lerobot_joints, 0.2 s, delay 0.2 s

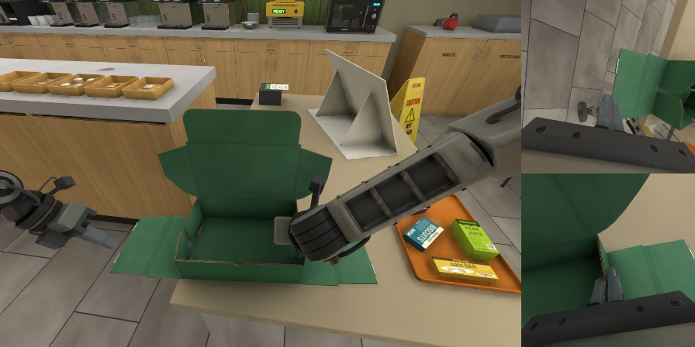R joints 100 21 -128 122 -139 70 121, 431 -82 817, 60 -2 -80, -3 -100 0, 2. L joints 92 78 -117 98 -61 53 -1, 405 337 805, 11 -49 -87, -11 -87 48, 0. Torso joints 357. Base. Head 0 40. Camera 124 0 1240, 77 0 -64, 0 -100 0
{"right_j1.pos": 100.3, "right_j2.pos": 20.8, "right_j3.pos": -128.4, "right_j4.pos": 121.8, "right_j5.pos": -139.4, "right_j6.pos": 69.9, "right_j7.pos": 121.2, "right_grip.pos": 2, "left_j1.pos": 92.1, "left_j2.pos": 78.0, "left_j3.pos": -116.6, "left_j4.pos": 97.6, "left_j5.pos": -61.1, "left_j6.pos": 52.8, "left_j7.pos": -1.2, "left_grip.pos": 0, "t1.pos": 357.0, "forward.pos": 0.0, "left.pos": 0.0, "turn_left.pos": 0.0, "pan.pos": 0.1, "tilt.pos": 39.9}

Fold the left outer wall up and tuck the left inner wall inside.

{"right_j1.pos": 98.9, "right_j2.pos": 20.2, "right_j3.pos": -129.4, "right_j4.pos": 121.0, "right_j5.pos": -142.0, "right_j6.pos": 70.6, "right_j7.pos": 122.7, "right_grip.pos": 0, "left_j1.pos": 78.5, "left_j2.pos": 72.3, "left_j3.pos": -113.7, "left_j4.pos": 84.3, "left_j5.pos": -39.1, "left_j6.pos": 52.1, "left_j7.pos": -24.3, "left_grip.pos": 0, "t1.pos": 356.4, "forward.pos": 0.0, "left.pos": 0.0, "turn_left.pos": 0.0, "pan.pos": 0.0, "tilt.pos": 39.9}
